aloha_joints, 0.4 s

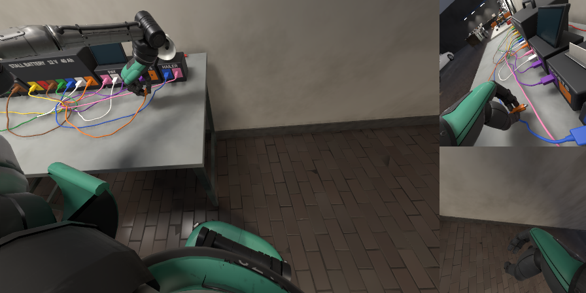R joints 151 84 -86 113 -90 109 -139, 394 -386 359, 1 1 -100, 96 -27 0, 24, tips 15 27 124, 24 66 125, 6 66 125, -10 40 66, -21 39 59. L joints 125 63 -124 90 73 -106 147, 499 488 52, 8 10 -99, 54 -84 -4, 7, tips 15 -35 124, 23 -57 126, 5 -56 125, -10 -43 56, -22 -41 51. Torso joints 174. Base. Head 21 46. Camera 164 29 383, 48 25 -84, 35 -93 -8
[2.179, 1.098, -2.159, 1.570, 1.276, -1.855, 2.561, 0.07, 0.015, -0.035, 0.124, 0.023, -0.057, 0.126, 0.005, -0.056, 0.125, -0.010, -0.043, 0.056, -0.022, -0.041, 0.051, 2.642, 1.463, -1.496, 1.973, -1.569, 1.908, -2.428, 0.25, 0.015, 0.027, 0.124, 0.024, 0.066, 0.125, 0.006, 0.066, 0.125, -0.010, 0.040, 0.066, -0.021, 0.039, 0.059, 0.174, 0.000, 0.000, 0.000, 0.371, 0.801]

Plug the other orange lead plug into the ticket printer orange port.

[2.168, 1.063, -2.149, 1.498, 1.274, -1.839, 2.510, 0.00, 0.017, -0.053, 0.117, 0.021, -0.046, 0.121, 0.005, -0.049, 0.122, -0.010, -0.043, 0.055, -0.021, -0.041, 0.051, 2.641, 1.463, -1.497, 1.972, -1.570, 1.907, -2.429, 0.25, 0.015, 0.027, 0.124, 0.024, 0.066, 0.125, 0.006, 0.067, 0.125, -0.010, 0.040, 0.066, -0.021, 0.039, 0.059, 0.174, 0.000, 0.000, 0.000, 0.369, 0.801]
